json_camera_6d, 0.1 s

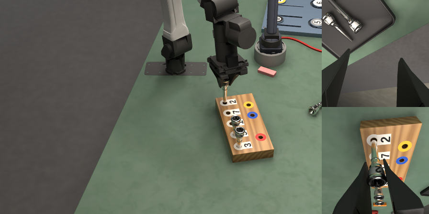R 178 -68 1500, 14 88 46, 96 -22 14, 25. L 623 -3 1379, -12 92 37, 93 -3 37, 75. Camera 1068, -7 -74 -67
{"right": {"position": [0.178, -0.068, 1.500], "rotation": [-0.226, -0.421, 0.878, 0.964, -0.225, 0.140], "gripper": 0.025}, "left": {"position": [0.623, -0.003, 1.379], "rotation": [-0.354, -0.382, 0.854, 0.928, -0.030, 0.372], "gripper": 0.075}}

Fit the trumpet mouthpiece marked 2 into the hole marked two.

{"right": {"position": [0.178, -0.065, 1.503], "rotation": [-0.225, -0.419, 0.880, 0.964, -0.225, 0.139], "gripper": 0.015}, "left": {"position": [0.623, -0.003, 1.379], "rotation": [-0.354, -0.382, 0.854, 0.928, -0.029, 0.372], "gripper": 0.075}}
